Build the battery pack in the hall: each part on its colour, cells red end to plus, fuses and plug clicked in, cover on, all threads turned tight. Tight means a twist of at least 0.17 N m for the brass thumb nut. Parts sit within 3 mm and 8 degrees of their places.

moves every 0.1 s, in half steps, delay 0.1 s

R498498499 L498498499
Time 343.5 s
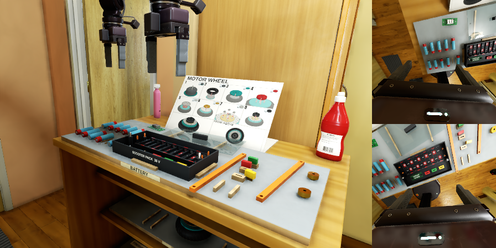C515 R487508386500600500562500421110e478421313 L436508463500600500562500421110e363421465

B501497502
B503489507
B505477514
B508466521
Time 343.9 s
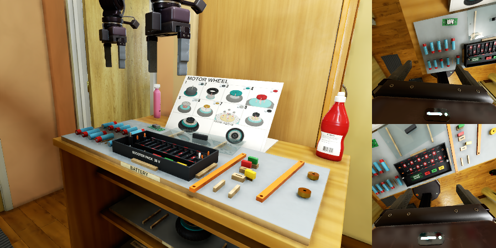C515 R488508386500600499563499422110e480420313 L436508463500600500563500422110e363421464

B511457526
B513451530
B514446534
B515443536
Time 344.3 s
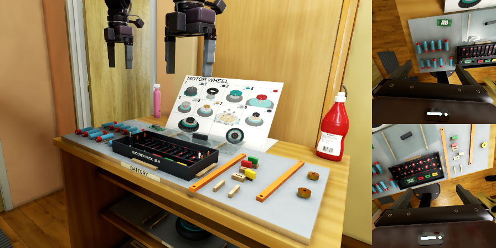C515 R502508383500600500569500428110e497421311 L443508455500600500569500428110e370421452

L494500501 B516443536
B515446534
B513450532
B511456528
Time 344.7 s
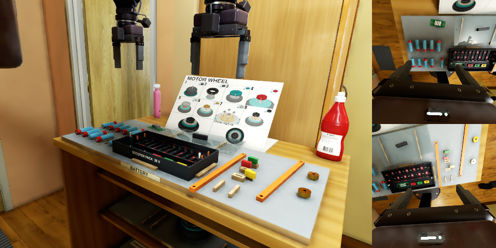C515 R519508383500600500576500436110e521420311 L452508448500600500576500436110e379421437

R493498499 B509464523
B507474516
B504484510
hold
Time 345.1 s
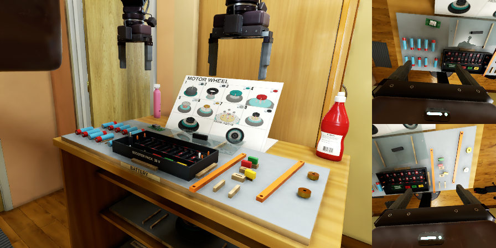C515 R528508383499600500580500441110e537420312 L458508444500600500580500441110e385421427

hold
hold
hold
hold
